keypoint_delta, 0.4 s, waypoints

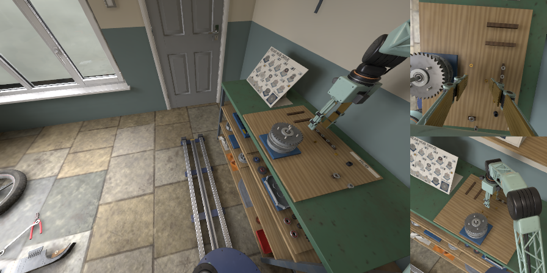R 599 507 503, -2 100 -2, 99 2 16, 69. Camera 646, 0 77 64, 100 0 0

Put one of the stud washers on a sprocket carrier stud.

R601578521544502507467498500
